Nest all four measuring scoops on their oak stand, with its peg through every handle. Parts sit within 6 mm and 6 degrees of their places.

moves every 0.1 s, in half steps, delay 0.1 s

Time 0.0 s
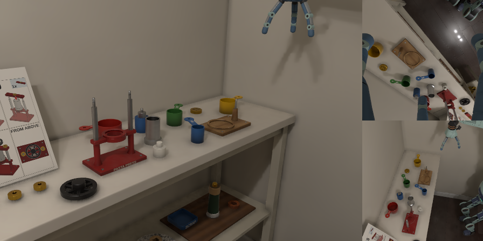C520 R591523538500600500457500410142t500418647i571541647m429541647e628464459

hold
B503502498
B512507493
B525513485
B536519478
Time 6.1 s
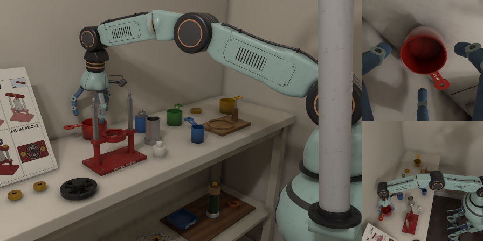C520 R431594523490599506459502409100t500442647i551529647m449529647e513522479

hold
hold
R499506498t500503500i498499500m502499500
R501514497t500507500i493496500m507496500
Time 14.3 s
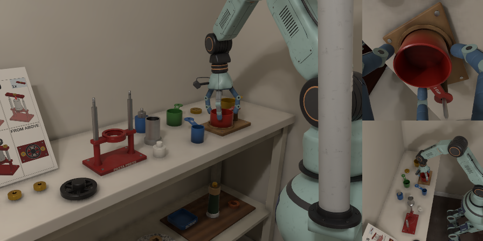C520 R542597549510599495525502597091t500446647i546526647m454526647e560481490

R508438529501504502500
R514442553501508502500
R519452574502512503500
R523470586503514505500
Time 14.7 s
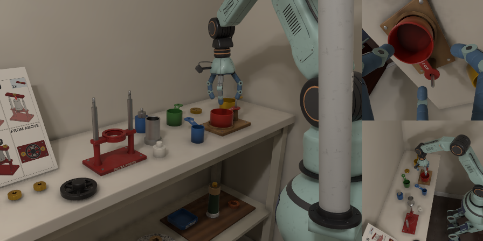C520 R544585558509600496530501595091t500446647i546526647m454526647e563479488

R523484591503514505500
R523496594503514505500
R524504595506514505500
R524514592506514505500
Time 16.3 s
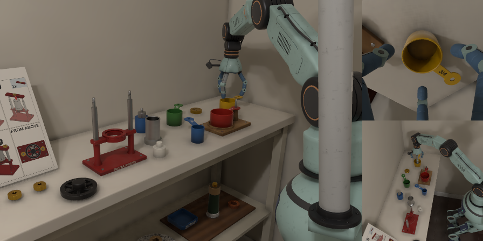C520 R555594600500600501551499586086t500449647i544525647m456525647e569508517

R502526499t500505499i494497499m506497499
R500526500t500501500i501500500m499501500
R500522500t500499500m499501500
R500516500t500498500i502501500
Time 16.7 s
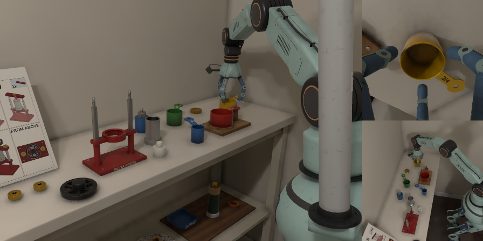C520 R555599600500600501551499586080t500452646i542524647m458524647e569509518

R500512500t500499500
hold
hold
Rt500505500i496498500m504498500
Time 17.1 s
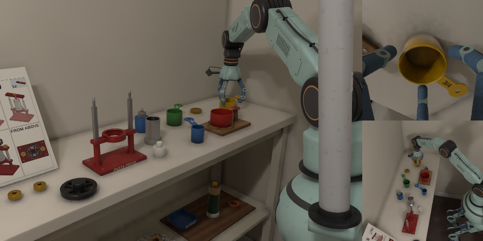C520 R555601600500600501551499586083t500450646i543524647m457525647e569510518

hold
Rt500505500i496498500m504498500
Rt500505500i496498500m504497500
Rt500505500i496498500m504497500
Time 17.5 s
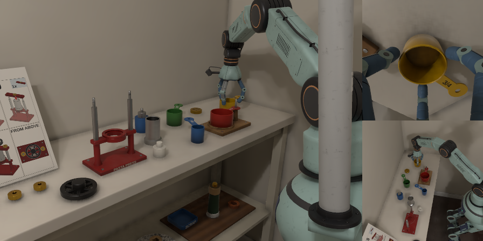C520 R555601600500600501551499586073t500456646i539522647m461522647e569510518

Rt500505500i496498500m504497500
Rt500502500
Rt500505499i492495498m508496498
Rt500508498i488493497m512493497
Rt500509498m512493497
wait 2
R500484500
R499464498
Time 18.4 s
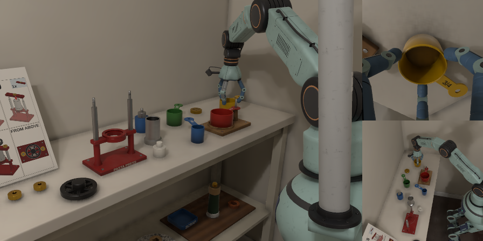C520 R555600600500600501551499586068t500458646i537521646m463521646e569510518

R490444490
R480434477498502501500
R466432458
R457440440500504500500
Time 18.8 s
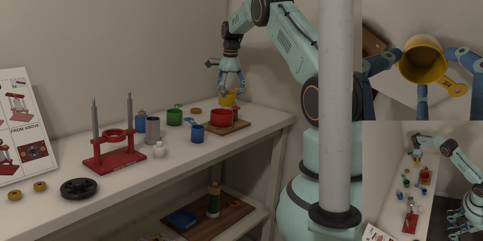C520 R552588597500600501552499586068t500458646i537521646m463521646e568501512

R455452427500504500500
R459464419500504500500
R466474412499504498500
R476482408497504499500
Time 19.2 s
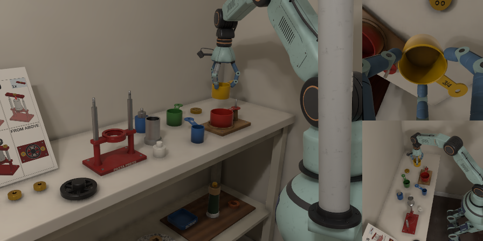C520 R543579583500600502554499584068t500458646i537521646m463521646e565490502

R487490403498506501500
R497498403
R506508409498504501500
R510516423
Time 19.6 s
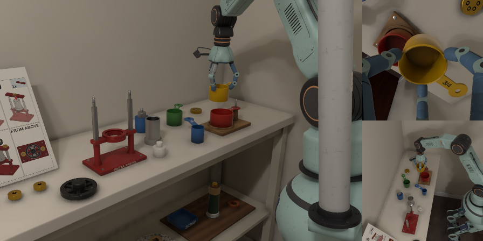C520 R540577562500600502556499582068t500458646i537521646m463521646e565477487

R510520447499502498500
R506520469499502498500
R504514488
hold
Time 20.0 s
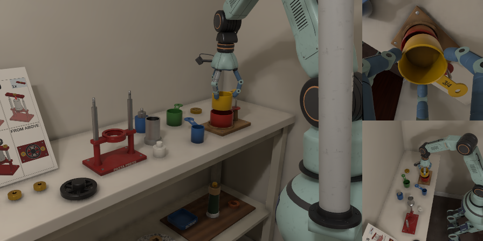C520 R542581549500600501558499581068t500458646i537521646m463521646e567472479

hold
hold
R500506500500498500500
R502514499500496500500
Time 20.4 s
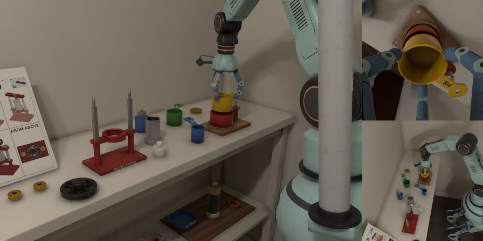C520 R542582549500600501558499581068t500458646i537521646m463521646e567472479

R502522499
R500526500
R499530498
R499532498
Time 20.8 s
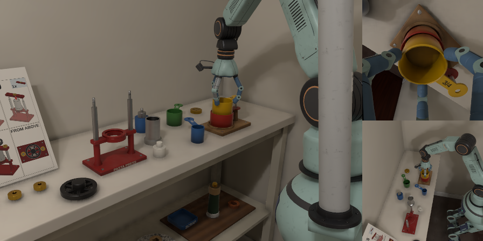C520 R542587549500600501557499582068t500458646i537521646m463521646e566474481

R500530500
R500526500m512495498
R500520500
R500514500
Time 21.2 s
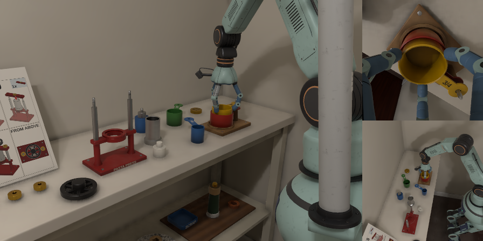C520 R542594549500600501557499582068t500458646i537521646m463521647e564476485

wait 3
R500500500t500504499i494497499m506497499
Rt500499500i499500500m501500500
Rt500498500i502501500m498501500
Rt500496500i503502500m496502500
